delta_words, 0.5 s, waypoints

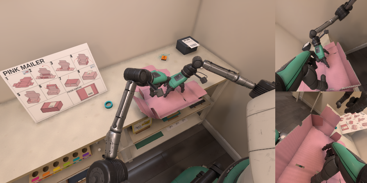R 180 664 518, -1 100 0, -96 -1 -29, 68, tips 15 -10 123, 15 102 124, 6 44 75, -10 40 66, -21 39 60. L 83 524 430, 10 99 10, -76 14 -64, 29, tips 16 -16 107, 16 -77 107, 6 -44 74, -10 -40 66, -21 -39 60. Base. Camera 678, -4 77 63, 100 5 0

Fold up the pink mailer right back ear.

R right 5 up 3 away 7 cw 1 tipright 1 close 24t500517497i500484496m500500500r500500500l500500500 L right 1 down 24 away 11 tipnear 4 ccw 11 tipright 1 open 16t499512516i499487518m500500500r500500499l500500500
